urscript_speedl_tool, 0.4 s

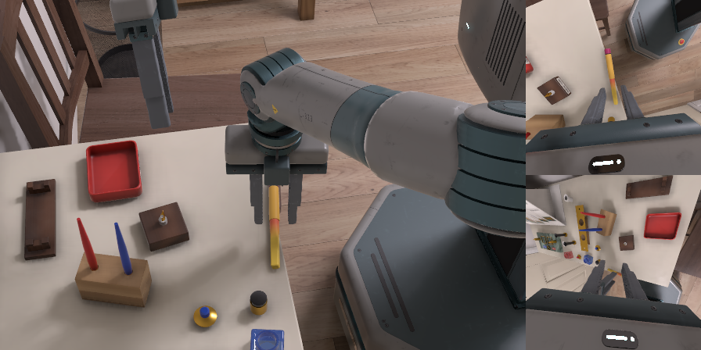R -132 751 692, 14 89 -43, -3 44 90, 40. L 19 906 638, 1 100 0, 100 -1 0, 36. Base. Camera 1787, 0 79 62, 100 0 0

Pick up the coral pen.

speedl(in_tool([0.001, 0.000, 0.001, 0.00, 0.00, 0.00]), a=5) # right
rq_move(176) # right
speedl(in_tool([0.001, 0.001, 0.027, 0.00, 0.00, 0.00]), a=5) # left
rq_move(183) # left
set_base([0.000, 0.000, 0.000])
